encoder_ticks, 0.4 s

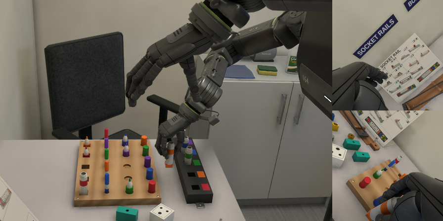R joints 42 53 -76 123 19 -65 64, 436 -144 105, 1 0 -100, 97 23 1, 15, tips 13 23 105, 20 50 106, 6 52 105, -8 34 53, -18 33 48. L joints -24 132 34 107 101 -54 46, 528 266 465, 0 0 -100, -100 0 0, 81, tips 13 10 103, 18 -89 104, 3 -90 105, -11 -90 102, -24 -88 86. Torso joints 817. Base. Camera 621 836 720, -15 -89 -43, -99 13 7
2526,2650,1185,3452,2267,1305,2780,15,13,23,105,20,50,106,6,52,105,-8,34,53,-18,33,48,1778,3544,2436,3269,3199,1436,2568,81,13,10,103,18,-89,104,3,-90,105,-11,-90,102,-24,-88,86,817,0,0,2048

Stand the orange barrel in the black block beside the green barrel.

2427,2689,1148,3548,2132,1277,2858,1,12,27,104,20,48,105,6,50,105,-8,34,53,-18,33,48,1776,3546,2437,3267,3199,1436,2567,81,13,10,103,18,-89,104,3,-90,105,-11,-90,102,-24,-88,86,816,0,0,2048
